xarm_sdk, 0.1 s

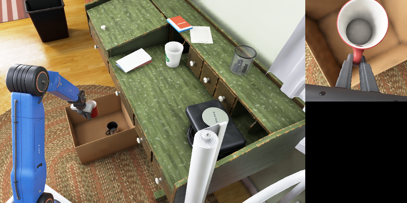R 886 191 405, 19 7 -98, 34 -94 0, 15. Camera 236 -695 1732, 57 33 -75, 52 -86 2
arm.set_servo_cartesian([886.3, 191.4, 404.5, 179.8, -11.8, 19.9])
arm.set_gripper_position(97)

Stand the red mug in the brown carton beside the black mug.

arm.set_servo_cartesian([891.0, 206.7, 352.6, 180.2, -12.3, 22.8])
arm.set_gripper_position(0)
